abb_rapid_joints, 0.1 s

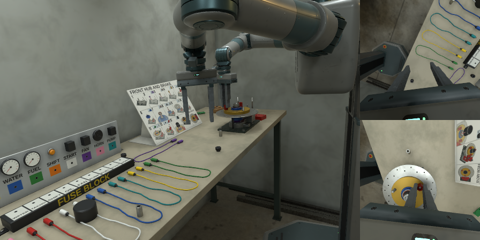R joints 97 45 -106 129 -93 78 23, 467 -193 128, 0 0 -100, 87 -48 0, 18. L joints 113 64 -114 135 -86 80 3, 428 312 184, 0 0 -100, 91 42 0, 70. Torso joints 711. Base. Camera 130 1095 394, 42 -88 -24, -91 -41 -9
T_ROB_R: MoveAbsJ [97.0,44.6,-105.8,128.9,-93.1,78.3,22.9], vmax, fine, tool0;
T_ROB_R: g_MoveTo 18.0;
T_ROB_L: MoveAbsJ [112.7,63.9,-114.2,135.2,-85.6,80.4,3.4], vmax, fine, tool0;
T_ROB_L: g_MoveTo 69.9;
Set_torso [711.0];
Set_base [0.0,0.0,0.0];

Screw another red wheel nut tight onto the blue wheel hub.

T_ROB_R: MoveAbsJ [96.8,44.7,-105.2,128.9,-92.8,78.8,56.8], vmax, fine, tool0;
T_ROB_R: g_MoveTo 0.0;
T_ROB_L: MoveAbsJ [112.9,63.9,-114.0,135.2,-85.3,80.6,3.4], vmax, fine, tool0;
Set_torso [709.3];
